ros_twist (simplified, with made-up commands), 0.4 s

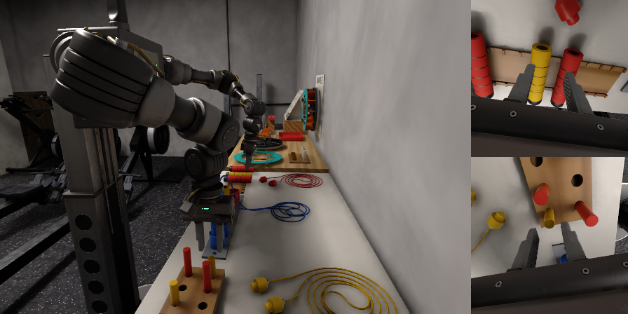R 376 -373 109, 0 0 -100, -100 9 0, 33. L 458 352 80, -11 -3 -99, -14 -99 5, 42. Base. Camera 473 -924 474, -6 96 -26, 100 5 -2

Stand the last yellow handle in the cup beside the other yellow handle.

right_twist: {linear: {x: 0.000, y: 0.000, z: 0.000}, angular: {x: 0.00, y: 0.00, z: 0.00}}
right_gripper: {position: 0.033}
left_twist: {linear: {x: 0.005, y: 0.021, z: -0.017}, angular: {x: 0.08, y: 0.09, z: 0.07}}
left_gripper: {position: 0.042}
cmd_vel: {linear: {x: 0.000, y: 0.000}, angular: {z: 0.000}}
